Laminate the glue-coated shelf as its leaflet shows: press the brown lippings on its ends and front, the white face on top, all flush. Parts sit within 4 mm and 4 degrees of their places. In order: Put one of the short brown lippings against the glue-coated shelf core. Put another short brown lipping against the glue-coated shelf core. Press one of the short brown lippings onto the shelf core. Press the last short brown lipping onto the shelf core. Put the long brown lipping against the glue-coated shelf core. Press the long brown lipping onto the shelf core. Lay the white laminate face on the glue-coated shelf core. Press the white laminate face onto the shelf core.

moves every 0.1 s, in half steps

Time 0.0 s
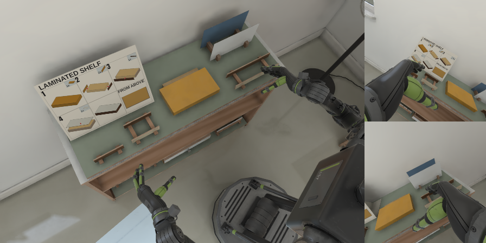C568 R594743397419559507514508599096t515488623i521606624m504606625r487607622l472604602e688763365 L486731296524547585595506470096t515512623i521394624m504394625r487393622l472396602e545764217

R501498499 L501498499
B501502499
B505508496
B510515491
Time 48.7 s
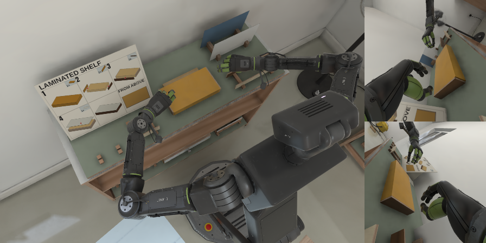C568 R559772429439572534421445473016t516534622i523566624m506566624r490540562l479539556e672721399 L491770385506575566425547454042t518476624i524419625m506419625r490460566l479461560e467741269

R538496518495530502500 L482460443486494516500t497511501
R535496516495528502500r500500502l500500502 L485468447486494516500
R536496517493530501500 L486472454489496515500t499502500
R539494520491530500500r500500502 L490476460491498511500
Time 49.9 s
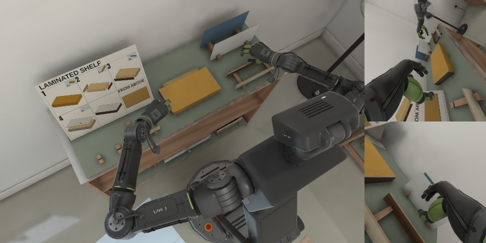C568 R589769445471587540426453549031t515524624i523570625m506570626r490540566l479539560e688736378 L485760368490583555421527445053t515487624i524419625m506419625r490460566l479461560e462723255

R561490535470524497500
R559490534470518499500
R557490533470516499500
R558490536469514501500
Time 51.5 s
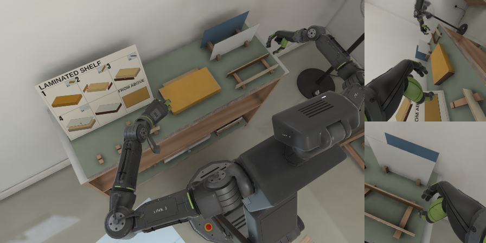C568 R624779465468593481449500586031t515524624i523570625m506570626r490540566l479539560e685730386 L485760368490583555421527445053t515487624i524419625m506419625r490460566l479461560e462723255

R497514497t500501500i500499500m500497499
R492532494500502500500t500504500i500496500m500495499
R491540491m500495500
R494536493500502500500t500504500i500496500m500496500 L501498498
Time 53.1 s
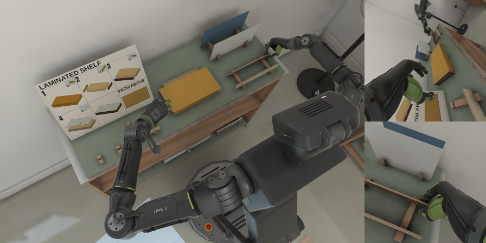C568 R622790464468593481450501587010t515531624i524554626m506557625r490540566l479539560e683735385 L485760368490583555421527445053t515487624i524419625m506419625r490460566l479461560e462723255

Rt502520493i497491495m499489495r500500497l500500497
Rt502522492i497489495m499488494l501500497
Rt502518493r500500497
Ri498489495r500500497l501501498
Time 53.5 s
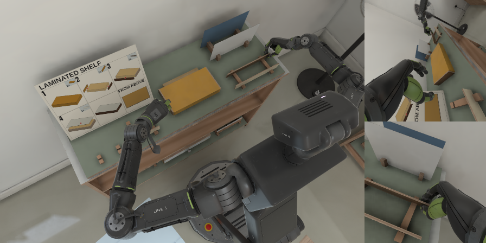C568 R622791464468593481450501587000t515539622i523553625m506554624r491540563l479539556e683735385 L485760368490583555421527445053t515487624i524419625m506419625r490460566l479461560e462723255

Rm499489494l500500498
Rr500500497l500500498
Rl500500498
hold
Rr499501498l500501498
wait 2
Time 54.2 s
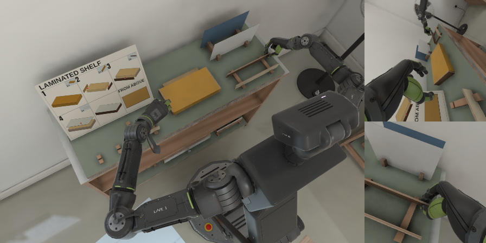C568 R622791464468593481450500587000t515539622i523553625m506554625r490541557l479541552e683735385 L485760368490583555421527445053t515487624i524419625m506419625r490460566l479461560e462723255

Rr500501498l500501499
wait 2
R502466496
R502436496r500502499
R495420491
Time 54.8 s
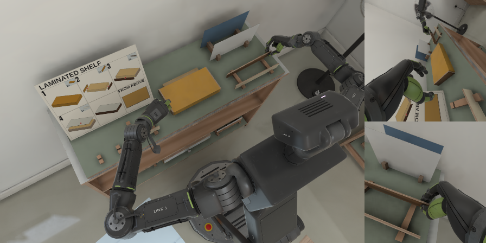C568 R622786464468593481450501587000t515539622i523553625m506553624r490541556l478541551e684732385 L485760368490583555421527445053t515487624i524419625m506419625r490460566l479461560e462723255

R482426481
R458450457
R436476433
R426494417
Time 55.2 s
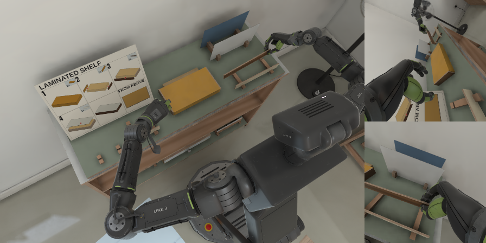C568 R616774457468593481450501587000t516538622i523553625m506553624r490543556l478541551e688726383 L486760368490583555421527445053t515487624i524419625m506419625r490460566l479461560e462723255

R424496416500500500500
R424496416t501518493m499491496
R419498414
R416500411
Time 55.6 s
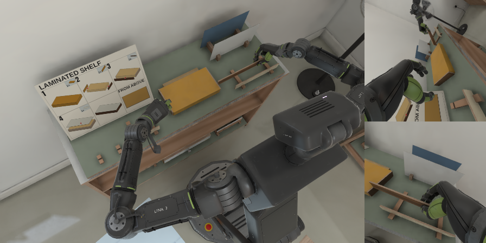C568 R599774438469593482451500587000t513537623i523552624m505552623r490543556l478541551e689726382 L486760368490583555421527445053t515487624i524419625m506419625r490460566l479461560e462723256

R416500411t505520491i498490496m500493497
R415500412
R415500412t505521491m501495498
R416504415
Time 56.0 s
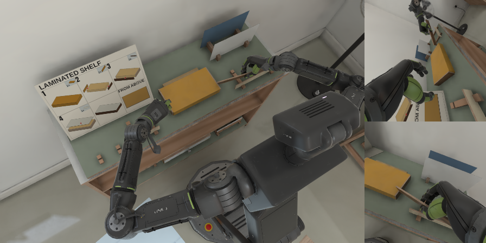C568 R582773420468593482451500587001t515535623i523553624m505550623r490543556l478541551e682736384 L486760368490583555421527445053t515487624i524419625m506419625r490460566l479461560e462723256

R420512421
R433536440t499522491m500499500
R444558459t497520492m499496497
R456562471
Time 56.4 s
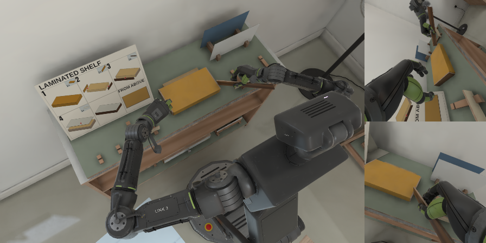C568 R571777411468594486454497589001t523538622i521561627m506547622r490543556l478541551e672748385 L486760368490583555421527445053t515487624i524419625m506419625r490460566l479461560e462723256

R466550478
R474530484e492506498
R478514481e497500503
hold
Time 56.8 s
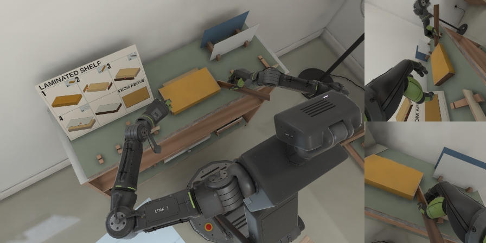C568 R570783411469594486455498589000t526539621i520561627m505544619r490543556l478541551e671750384 L486760368490583555421527445053t515487624i524419625m506419625r490460566l479461560e462723255

hold
hold
hold
R484504486
R488502492
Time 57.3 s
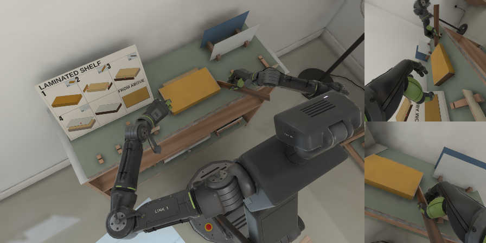C568 R570783411469594486454498589000t526540621i520561627m505544619r490543556l478541551e671750384 L486760368490583555421527445053t515487624i524419625m506419625r490460566l479461560e462723255

R493500497
R496496500
R497494503
R499494506t492516494i500480493m500499501
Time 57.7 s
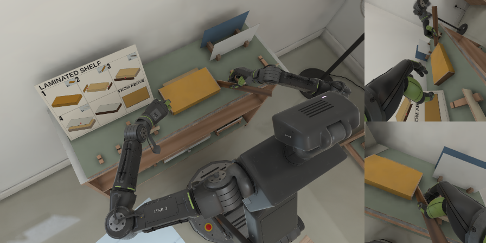C568 R570783413469594483453500588000t527540621i521560627m505544619r490543556l478541551e672748385 L485760368490583555421527445053t515487624i524419625m506419625r490460566l479461560e462723255

R500492509
R499492511
R499492511
R500492509t492518493m500499499
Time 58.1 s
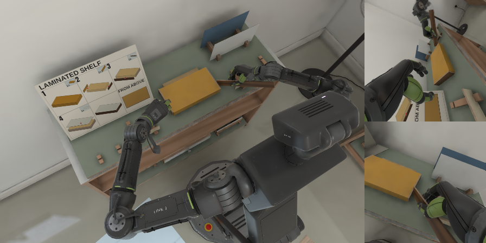C568 R571782416469593482451500587000t526540622i523559627m505543620r490543556l478541551e673746385 L485760368490583555421527445053t515487624i524419625m506419625r490460566l479461560e462723255

R500496504
R497498501
hold
hold
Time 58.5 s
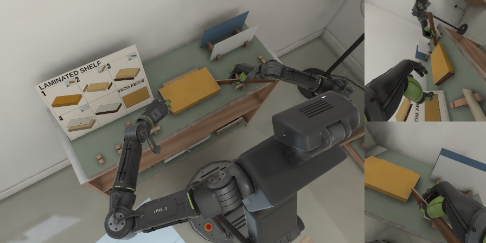C568 R571781417468593482451500587000t526540622i524558627m505543620r490543556l478541551e673746386 L485760368490583555421527445053t515487624i524419625m506419625r490460566l479461560e462723255

R499500497
Rt495519492m500499500
L501498498498498499500t500494500i500506500m500506500
R503494503 L507494503494490493500t500496500i500502500m500501500
